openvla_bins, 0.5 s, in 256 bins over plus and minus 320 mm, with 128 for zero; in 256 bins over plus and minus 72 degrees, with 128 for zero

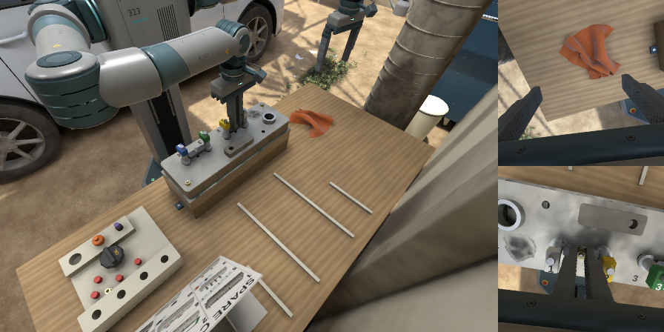R -43 -139 747, -1 61 79, -69 57 -45, 12. L 309 -383 860, -1 61 79, -83 43 -35, 128. Base. Camera 1482, 1 -61 -79

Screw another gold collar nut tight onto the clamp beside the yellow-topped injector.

128 128 128 128 139 142 0 128 128 128 128 128 128 254 128 128 128
